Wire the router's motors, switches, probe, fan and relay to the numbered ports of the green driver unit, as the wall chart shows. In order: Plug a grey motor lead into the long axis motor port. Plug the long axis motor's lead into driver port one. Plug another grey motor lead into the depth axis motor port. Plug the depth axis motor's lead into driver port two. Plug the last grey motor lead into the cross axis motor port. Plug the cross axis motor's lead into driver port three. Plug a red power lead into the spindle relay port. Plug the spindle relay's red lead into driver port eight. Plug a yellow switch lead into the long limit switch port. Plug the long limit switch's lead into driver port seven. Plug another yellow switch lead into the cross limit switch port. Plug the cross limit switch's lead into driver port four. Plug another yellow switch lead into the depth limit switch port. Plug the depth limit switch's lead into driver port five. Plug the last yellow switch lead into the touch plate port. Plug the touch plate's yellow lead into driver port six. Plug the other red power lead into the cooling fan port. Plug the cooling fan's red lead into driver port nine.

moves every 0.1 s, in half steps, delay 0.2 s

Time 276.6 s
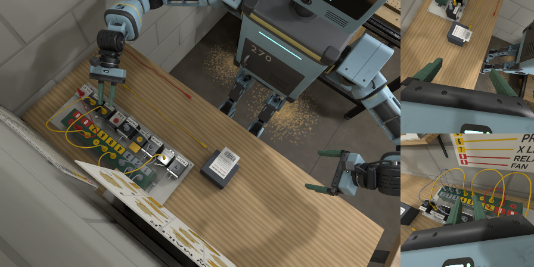C570 R431719354488551415401500514025e464707472 L603703293448581527546500589110e691698308

R537466579
R526476556
R512488528
hold
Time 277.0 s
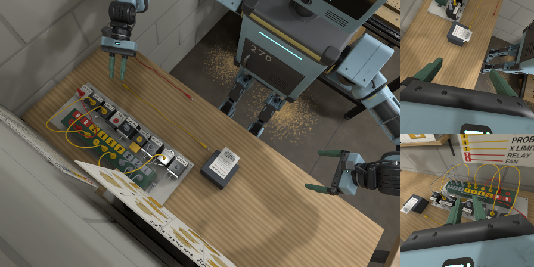C570 R440710374488551415401500514025e471692493 L603703293447581527546500589110e691698308

hold
hold
hold
R516506492503506495500
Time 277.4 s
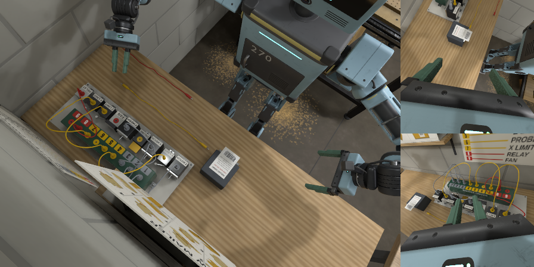C570 R441709377489551415401500513025e473688497 L603703293448581527546500589110e691698308

R533516481505510487500
R548526470509516480500
R558530463512522474500
R566532458514528468500
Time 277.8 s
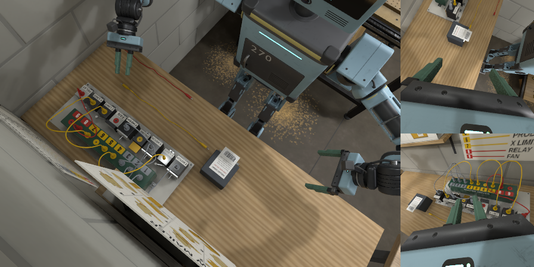C570 R445710375488553416402504517025e472690496 L603703293448581527546500589110e691698308

R569532459515532462500e473546426
R571534459518534459500e474544418
R569532459518534459500e479542409
R569534461518534459500
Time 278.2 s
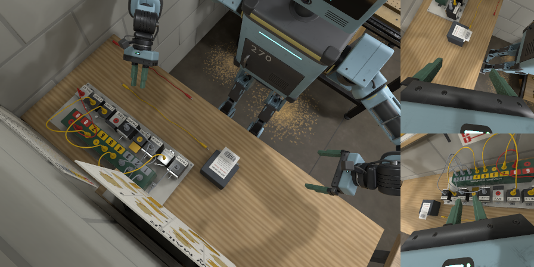C570 R459717367486565425410524537025e467700483 L603703293448581527546500589110e691698308

R569534463518536457500
R566530464518536457500
R566532464518536457500
R566532464518536457500
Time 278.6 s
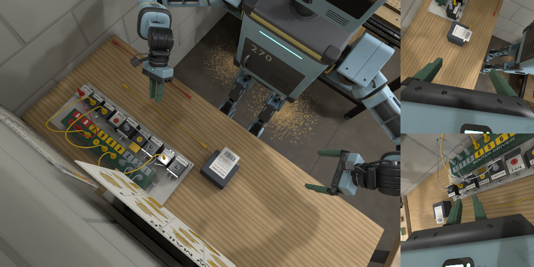C570 R473724359490576436431541559025e463708463 L603703293448581527546500589110e691697308

R566532464518534457500
R566530464518534459500
R566530464518536459500
R566532464518536457500e520524441
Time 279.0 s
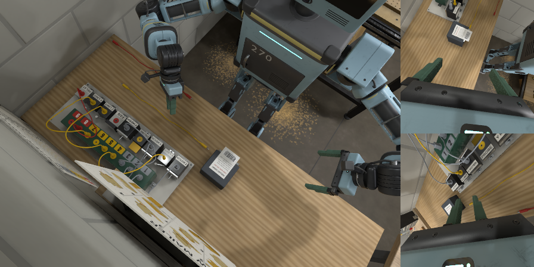C570 R489732350504587451470548582025e465715445 L603703293448581527546500589110e691697308

R568534465518534457500
R569538463518534459500
R569542463516534459500
R566550464516534459500
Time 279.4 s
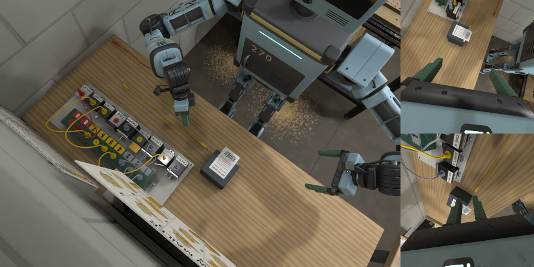C570 R502738344518589459503541591025e470721431 L603703293448581527546500589110e691697308

R559560467516534459500
R545578474516532461500
R528588484515530464500
R514580493510522474500
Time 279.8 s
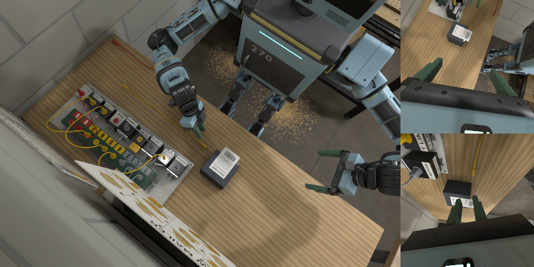C570 R519750335539585465541519589025e478731424 L603703293448581527546500589110e691697308

R504562499506514485500
R502534500
hold
R500500500500500500500
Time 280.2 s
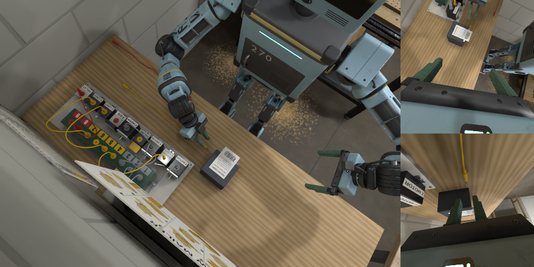C570 R523767333550579464558501582025e484740427 L603703293448581527546500589110e691697308

hold
hold
R501538504500502500500
R502572509500504500500
R502570509
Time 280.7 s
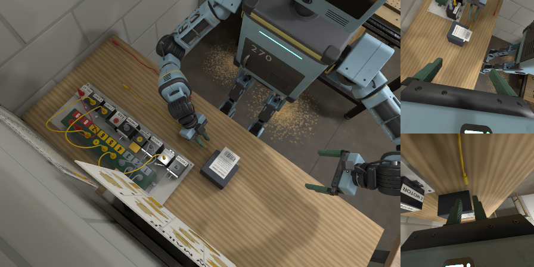C570 R523768333550579464558500581025e484741427 L603703293448581527546500589110e691697308

R500546502
R500530498
R500518500
R500510500
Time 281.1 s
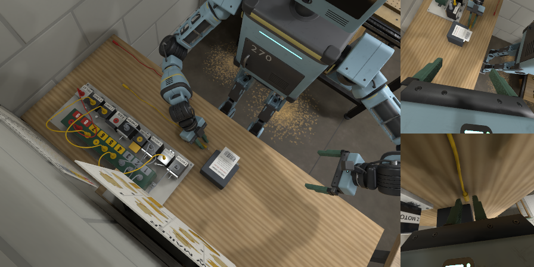C570 R523782334549579463560500580025e487746430 L603703293448581527546500589110e691697308

hold
R500510500500502500475
hold
hold
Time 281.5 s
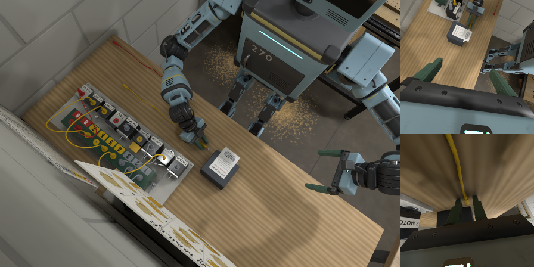C570 R523783334550578463560500580025e487746430 L603703293448581527546500589110e691697308

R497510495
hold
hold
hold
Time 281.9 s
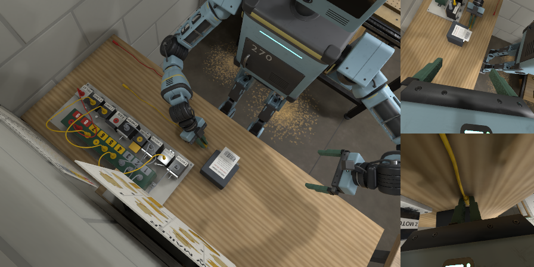C570 R523783334550578463560500580011e487746431 L603703293448581527546500589110e691697308

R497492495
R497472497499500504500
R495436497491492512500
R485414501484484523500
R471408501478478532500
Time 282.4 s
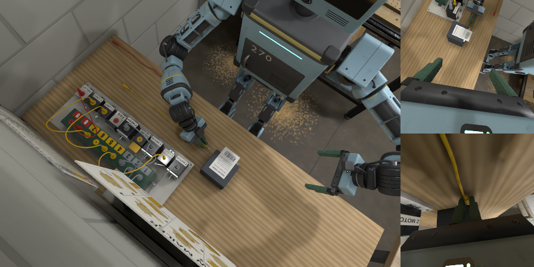C570 R523780334549579462560501580011e486746431 L603703293448581527546500589110e691698308

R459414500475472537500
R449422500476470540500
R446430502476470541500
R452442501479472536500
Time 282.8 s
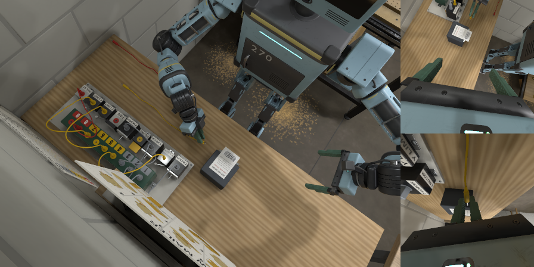C570 R517761334537582456544526586009e479737430 L603703293448581527546500589110e691697308

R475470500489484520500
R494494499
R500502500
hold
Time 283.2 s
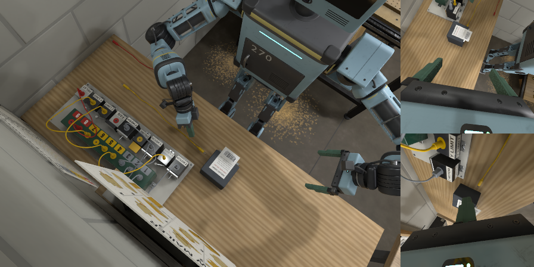C570 R508749334525583450518547587000e474729431 L603703293448581527546500589110e691697308

R502500499500502498525
R517502490504506493500
R531502481510514484500
R543508475516520475500
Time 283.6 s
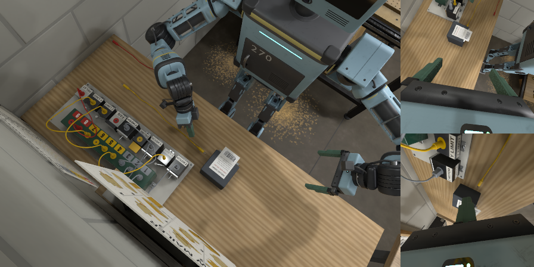C570 R508749334525583450519546587004e474729431 L603703293448581527546500589110e691697308

R545516476520526470500
R535530482520528468500
R521542491520528468500
R511552496520528468500
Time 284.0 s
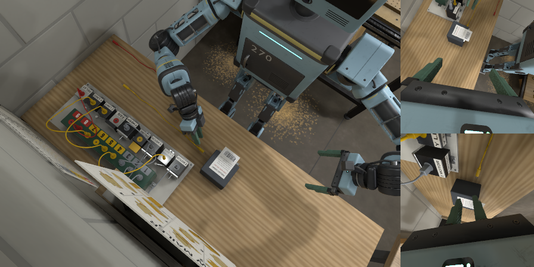C570 R516751329533583455538532587025e479732423 L603703293448581527546500589110e691697308

R507556498518528469500
R504554501514520477500
R502544500507510487500
R502524500
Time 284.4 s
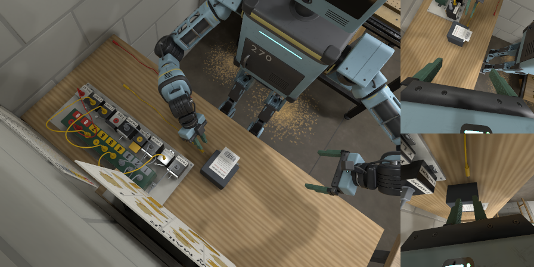C570 R520760328543581459559509580025e484739423 L603703293448581527546500589110e691697308

hold
R500500500500500500500
hold
hold
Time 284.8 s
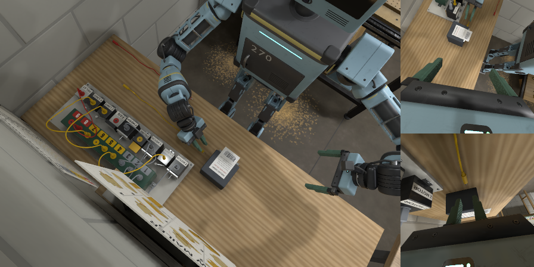C570 R520768328547579460565500576025e485741424 L603703293448581527546500589110e691697308

R497538503500504500500
R497572505500506500500
R499572506500504500500
R500546502
R500532502
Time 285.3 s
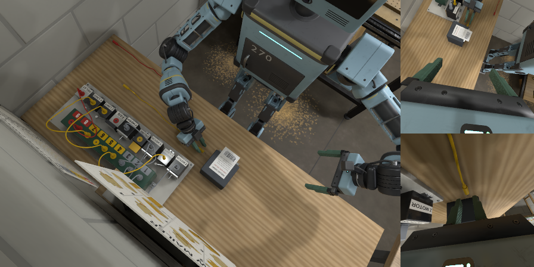C570 R520778329546579459567500574025e487744427 L603703293448581527546500589110e691697308

R500520500
hold
R500508500
R500508500500500500475
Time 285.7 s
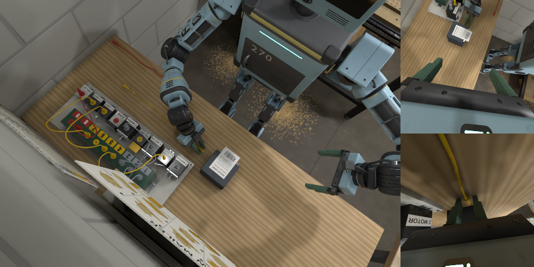C570 R520783329546579459567500574026e489746428 L603703293448581527546500589110e691697308

hold
hold
hold
hold
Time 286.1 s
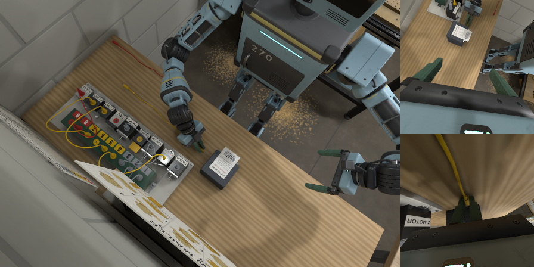C570 R520783329546578458567500574011e489747428 L603703293448581527546500589110e691697308

hold
hold
R498490500
R498470500499500504500
R492436498493492513500
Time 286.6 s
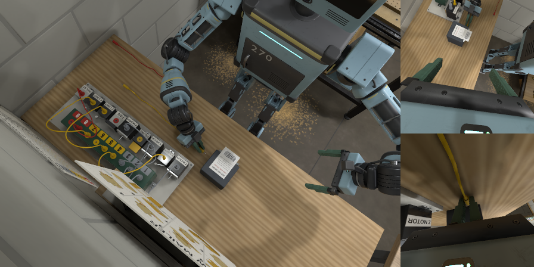C570 R520783329546578458567500574011e489746428 L603703293448581527546500589110e691697308

R485414501486482523500
R474410504479476534500
R462416505476472540500
R454422503476468541500
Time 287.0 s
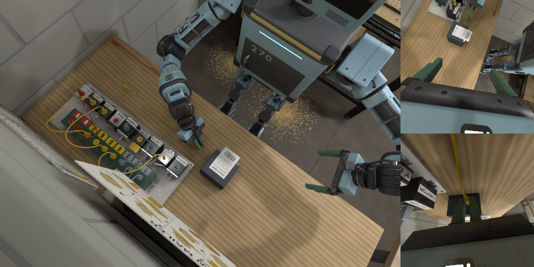C570 R517768329539581456559514579011e484742427 L603703293448581527546500589110e691697308

R450428504478468542500
R448436504478468542500
R448438504479466544500
R447442506481466545500
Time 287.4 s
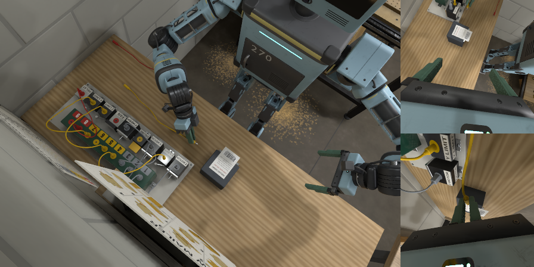C570 R507751330524582448530544584011e477732429 L603703293448581527546500589110e691697308

R445444505481466545500
R443448505483466545500
R441452506485466546500
R438458508485466546500
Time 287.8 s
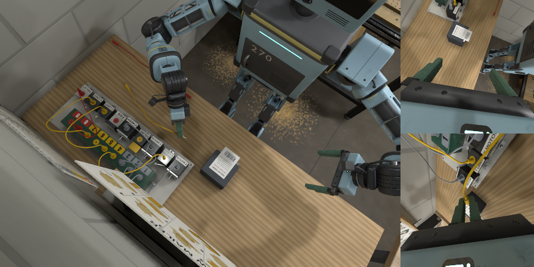C570 R495738331511580440490561579011e471723433 L603703293448581527546500589110e691697308

R435462507487464546500
R430466508487464546500
R428472509489464547500
R425480511491464547500
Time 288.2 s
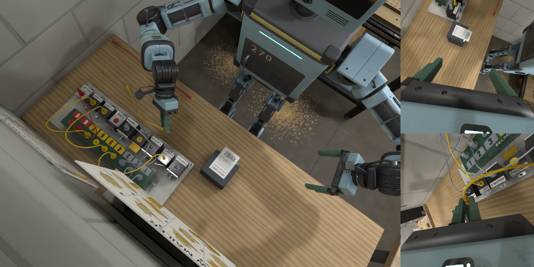C570 R481729332500575433449557564011e466716439 L603703293448581527546500589110e691697308

R422490510493464548500
R423512510493466548500
R430536510493466546500
R449564508495466546500e502508535
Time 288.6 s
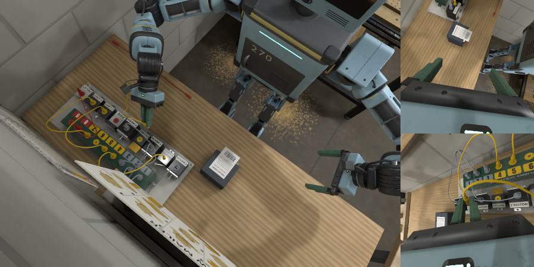C570 R464726335493568427417536542011e464712447 L603703293448581527546500589110e691697308

R468584505496466542500
R484600500496474532500
R494608501499484522500
R500592500499492512500
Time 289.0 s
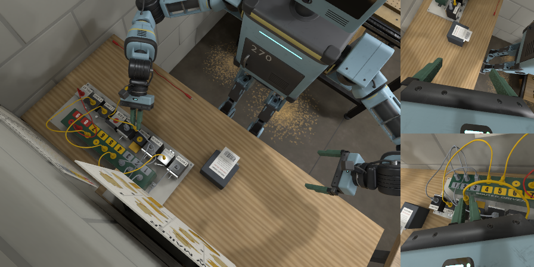C570 R454741336490563423402507518011e464714454 L603703293448581527546500589110e691697308

R500570500
R500546500
R502528500
R501514502
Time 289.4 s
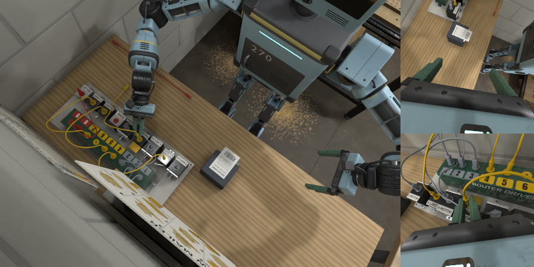C570 R453759336490562422401500513011e467721456 L603703293448581527546500589110e691697308

R500504500
hold
hold
hold
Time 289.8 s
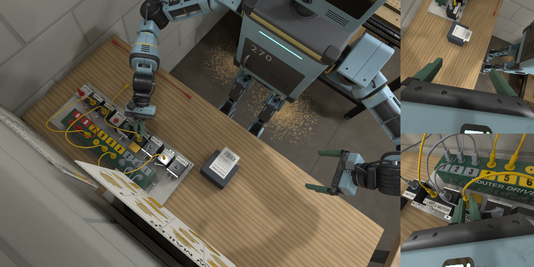C570 R453762336490562422401500513011e468723456 L603703293448581527546500589110e691697308

hold
hold
hold
hold
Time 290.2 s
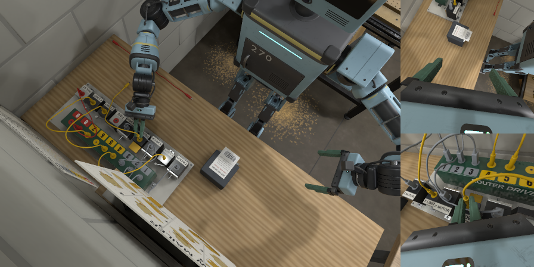C570 R454762336490562422401500513011e468723455 L603703293448581527546500589110e691697308

hold
hold
hold
hold
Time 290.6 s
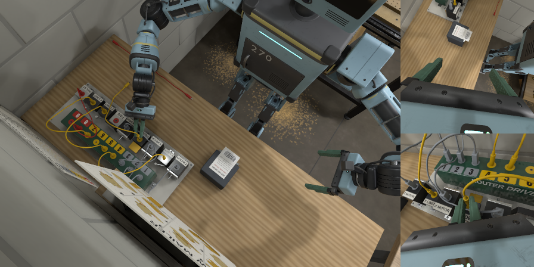C570 R454762336490562422401500513011e468723455 L603703293448581527546500589110e691697308

hold
hold
hold
hold
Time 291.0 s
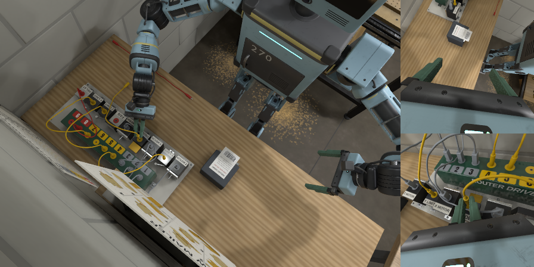C570 R454762336490562422401500513011e468723455 L603703293448581527546500589110e691697308

hold
hold
hold
hold
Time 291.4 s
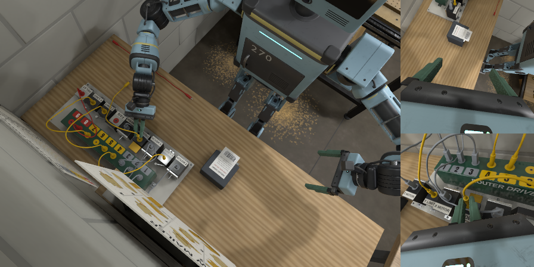C570 R453762336490562422401500513011e468723455 L603703293448581527546500589110e691697308

hold
hold
hold
hold
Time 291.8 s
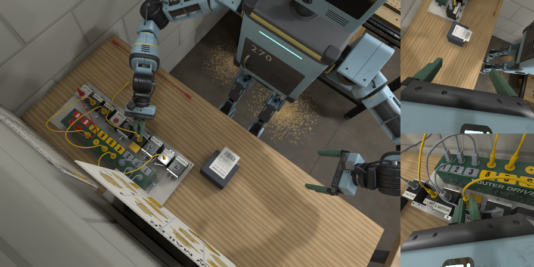C570 R453762336490562422401500513011e468723455 L603703293448581527546500589110e691697308

hold
hold
hold
hold
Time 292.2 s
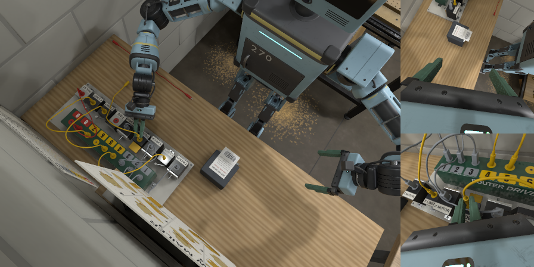C570 R453762336490562422401500513011e468723455 L603703293448581527546500589110e691697308

hold
hold
hold
hold
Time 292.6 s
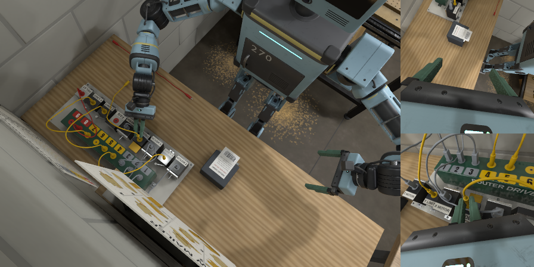C570 R453762336490562422401500513011e468723455 L603703293448581527546500589110e691697308

hold
hold
hold
hold
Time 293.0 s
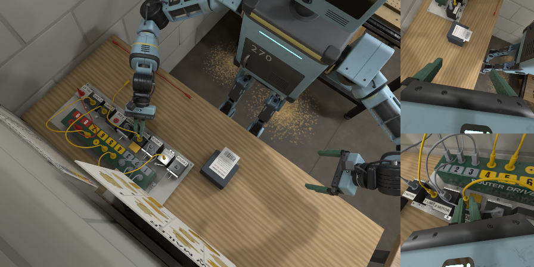C570 R453762336490562422401500513011e468723455 L603703293448581527546500589110e691697308

hold
hold
hold
hold
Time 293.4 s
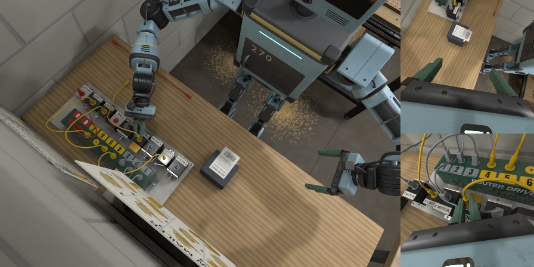C570 R454762336490562422401500513011e468723455 L603703293448581527546500589110e691697308

hold
hold
hold
hold
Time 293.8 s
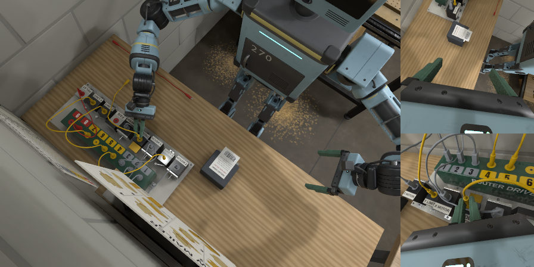C570 R454762336490562422401500513011e468723455 L603703293448581527546500589110e691697308

hold
hold
hold
hold
